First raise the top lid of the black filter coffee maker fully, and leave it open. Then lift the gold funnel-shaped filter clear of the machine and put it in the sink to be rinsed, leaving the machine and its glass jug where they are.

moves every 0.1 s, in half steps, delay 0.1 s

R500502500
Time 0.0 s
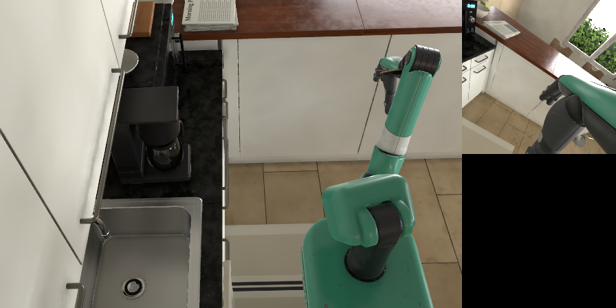C552 R613771522500600500498500600119t521486652i530630654m506630655

R485504503502498501500t500502501i500499501m500499500
R461504507508492503500t500508502i500495501m500497500
R434506512511486506500t500504501m500495500
R415508514514484508500t500503501i500499500m500499500
R404508516515482510500t500509502i499500500m500498500
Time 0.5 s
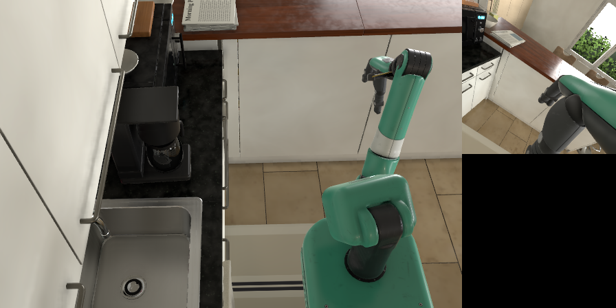C552 R602772525497600506491494599111t521492653i530620656m506626654

R404510516515482510500t500503500i500505498m500497500
R405510517515482510500t500502499i500500498m500495500
R404510516515480510500t500500499i501496498m500495500
R404510516515480510500t500502499m500491500
R405508517517480511500t500505500i500499499m500495500
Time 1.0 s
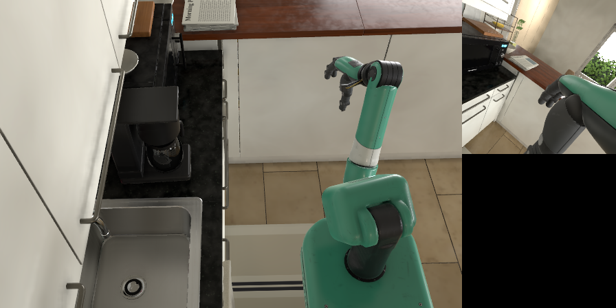C552 R575774529487597519475478594102t522497653i530617655m506621654

R404510518516480512500i500495500m500495500
R405510517514482511500t500505500m500494500
R405510517515482510500t500505500i500495500m500490500
R405510517517480511500t500505500i500495500m500495500
R404510518517480511500t500508500i500495500m500495500
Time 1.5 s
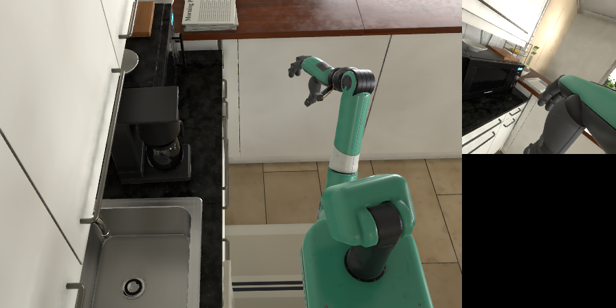C552 R548775534473592529461462584086t522504653i530611655m506609654

R404510518515482510500t500505500i500495500m500495500
R405510517515482510500t500508500i500495500
R405510517517482511500t500504500i500495500m500495500
R405510517517482511500t500508500i500495500m500495500
R404512518517480511500t500504500i500495500m500495500
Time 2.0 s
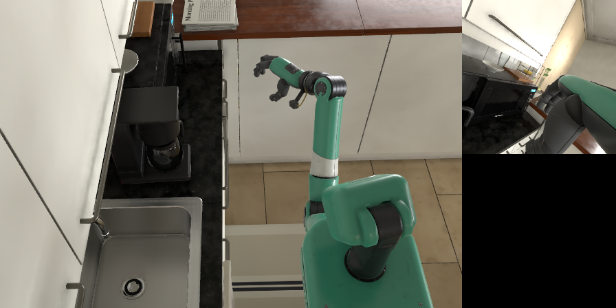C552 R521777539460584536451447569069t522513653i530603655m506603655

R405512520517480511500t500508500i500491500m500495500
R405510520517482511500t500503500i500495500m500494500
R404510518517482511500t500508500i500492500m500490500
R405510520517482511500t500509500m500495500
R405510520515482510500t500510500i500494500m500495500
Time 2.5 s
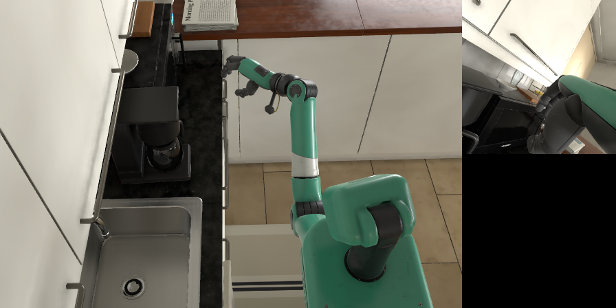C552 R494779545446574539446433551049t522523653i530592655m506592655

R405510520517482508500t500503500i500495500m500495500
R416510516517484508500t500503500i500495500m500495500
R434508512512488507500t500504500i500495500m500495500
R460506509506492505500i500496500m500496500
R483502505503496502500t500505499i500497499m500498499
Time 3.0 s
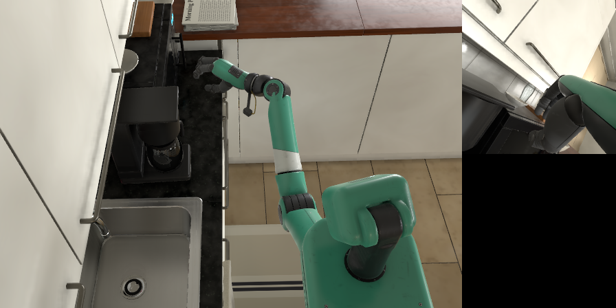C552 R471781549435565539444424534033t522531654i530584655m506585655

Rt500512497i500492498m500495499
Rt500502500i500498500m500499500
Rt500505499i500496500m500498500
Rt499494501i500504501m500501500
hold
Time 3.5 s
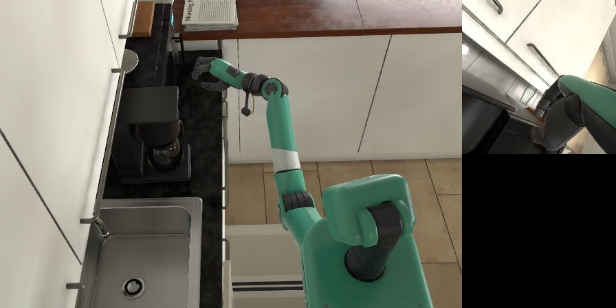C552 R470781549434564539445424533021t522539652i530579654m506581654

R502504501
Rm500501501
hold
hold
R479510504
R458518508500498500500
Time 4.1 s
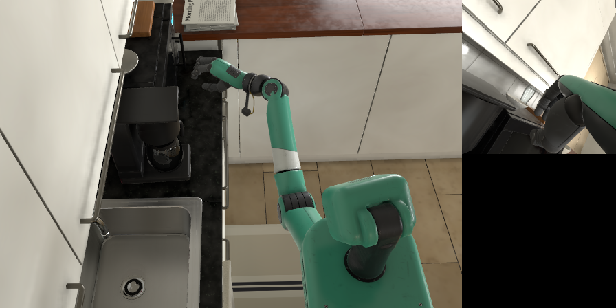C552 R470781549434564539445424533029t521534653i530582654m506583655

R439526510500496500500
R431530507500496500500
R441524491500496500500
R464516471
R496510451
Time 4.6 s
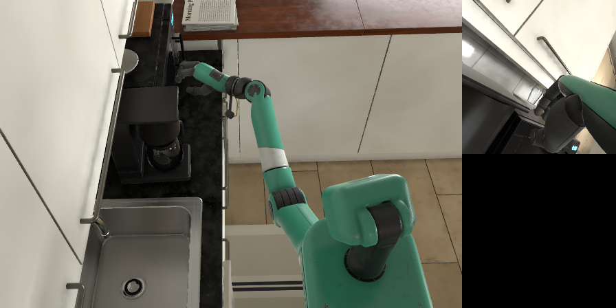C552 R455787550433565537443424531029t521534653i530582654m506583655

R518506435501498498500
R534502428
R538502423498498499500
R536502419498496499500
R531502415
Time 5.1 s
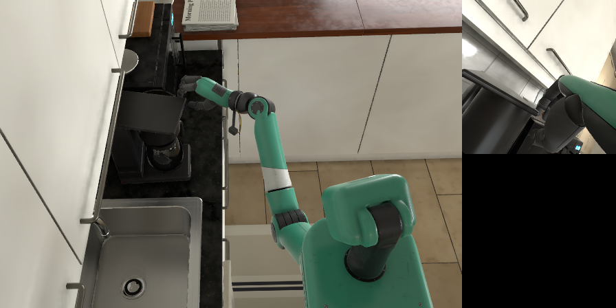C552 R460788533433565537443424531029t521534653i530583654m506583655

R524502415498496499500
R518502412
R511502412497496498500
R504502411
R497502411498496499500
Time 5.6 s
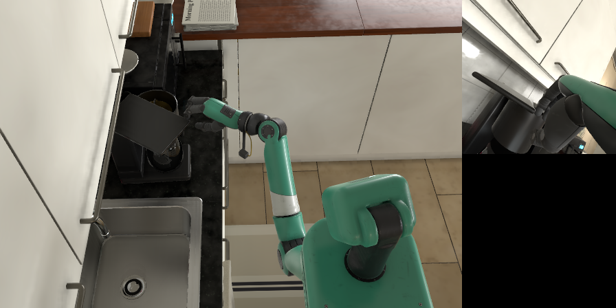C552 R466788509433566535441425530029t521534653i530583654m506583655

R491502409498496499500
R482502410498496499500
R476502415498496499500
R470502418498496499500
R468502424498496499500
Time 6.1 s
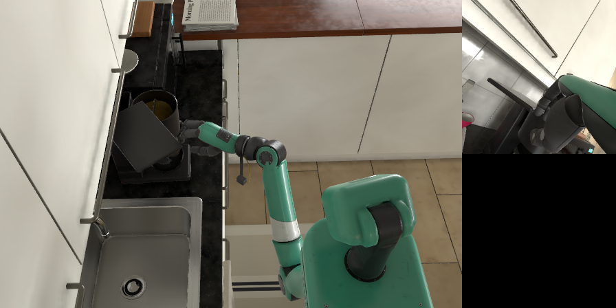C552 R463788484434567533440426529029t521534653i530583654m506583655

R468502437498496499500
R473502451
R480500464
R484502475
R490502487498498499500
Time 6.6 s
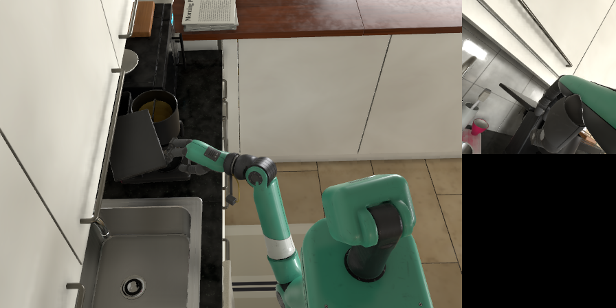C552 R456787468434568531439427529029t521534653i530582654m506583655

R497502495
hold
Ri501501501
R500500503
R507492521
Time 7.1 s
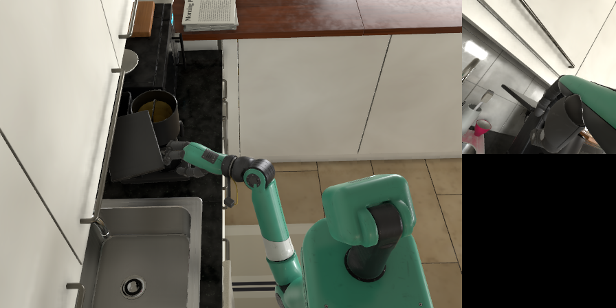C552 R455787467434568530438427529028t521534653i530581655m506583655

R514480544
R514470570497494495500
R509462586493488489500
R498462596490484484500
R488464595486482482500
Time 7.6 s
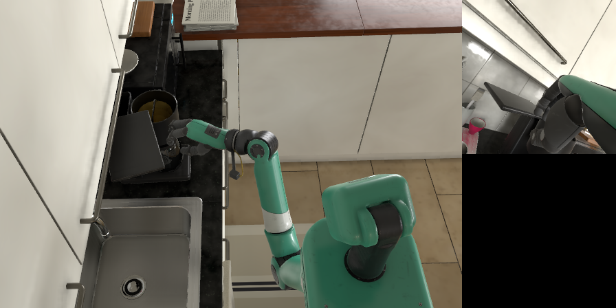C552 R457780483436573524432431527029t521533653i530582655m506583655

R480470596486480482500
R474476597489482481500
R469486588490484484500
R464496578491486485500
R459506575493488487500
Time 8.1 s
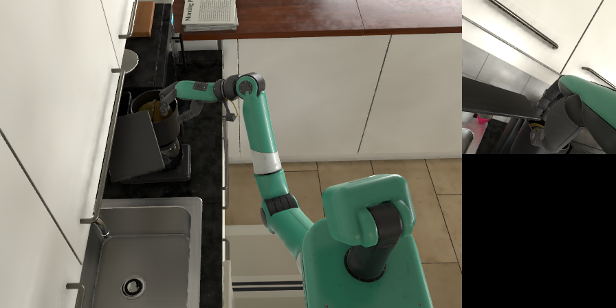C552 R450774507446584503418447520029t521533653i530582655m506583655

R456512572493490489500
R458514569495492491500
R460514563497494490500
R467512548498496493500
R475512531500498497500
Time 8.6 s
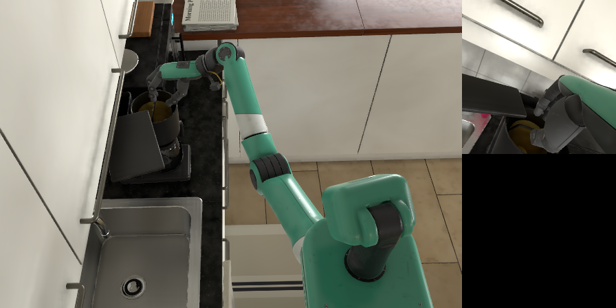C552 R440776525456589492411457515029t521533653i530582655m506583655

R486514517501500498500
R489516507501500498500
R493514502
R496512499
hold
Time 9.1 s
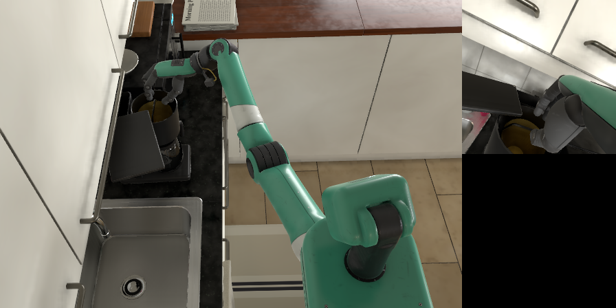C552 R437779528457590491410458514029t521533653i530582655m506583655

hold
hold
R493516499t500502501i500498500m500497500
R487528500t501502500i500496499m500498499
R484534498500502500500m500497499
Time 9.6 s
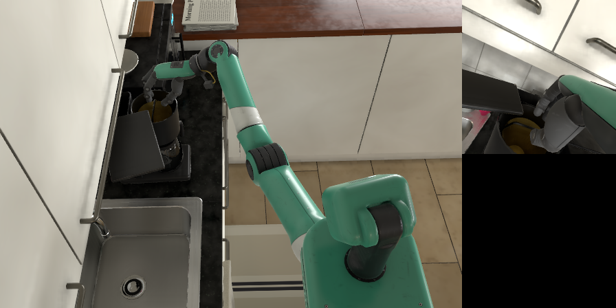C552 R436781528457590491410458514027t521534653i530581655m506581655

R484530498t500501500m500499500
R487526497t500505499i500497500m500498500
R491520498t500501500i500499500
R496512499t500501500m500499500
Rt500505499i500497499m500498499
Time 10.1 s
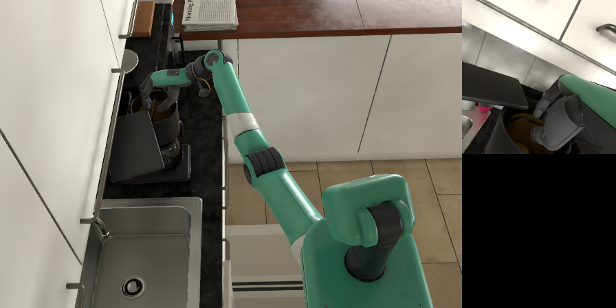C552 R432788527457590491410458515020t522538653i530577654m506579654

Rt500499500i500501500m499500500
Rt500503500i500498500m500499500
Rt500499501i500501501
Rt500503501i500497501m500496501
Rt500504500i500496500
Rt500505500i500494500m500495500
